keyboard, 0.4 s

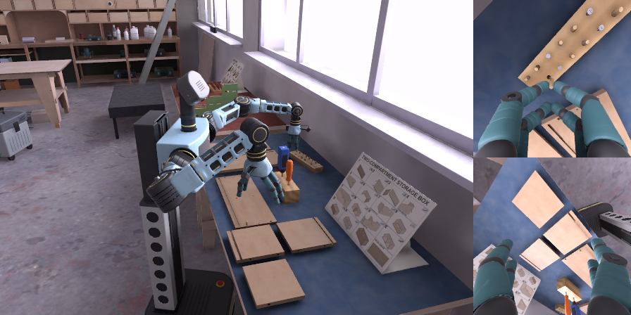R 71 580 945, 10 99 4, -88 7 48, 112, tips 19 -66 131, 19 66 131, -19 66 131, -19 -66 131. L 323 801 1828, 0 100 0, -35 0 -94, 3, tips 18 9 131, 19 -11 132, -19 -7 131, -19 6 131. Base. Camera 1735, 0 43 90, 100 1 0

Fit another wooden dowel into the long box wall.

L> d6 r20 s100 i1 e9 j4 x3
